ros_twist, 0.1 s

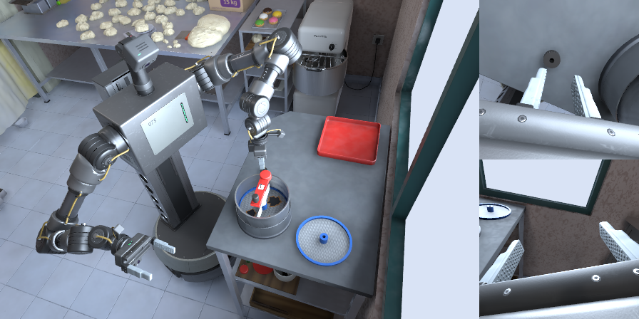R 478 -373 182, 95 29 -7, 30 -86 42, 110. L 423 179 76, 3 -3 -100, 62 -78 4, 37. Camera 1002 -468 1066, -50 45 -74, 76 64 -11

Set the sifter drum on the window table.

right_twist: {linear: {x: 0.000, y: 0.000, z: 0.000}, angular: {x: 0.00, y: 0.00, z: 0.00}}
right_gripper: {position: 0.110}
left_twist: {linear: {x: 0.037, y: -0.160, z: 0.188}, angular: {x: -0.19, y: -0.34, z: -1.80}}
left_gripper: {position: 0.030}
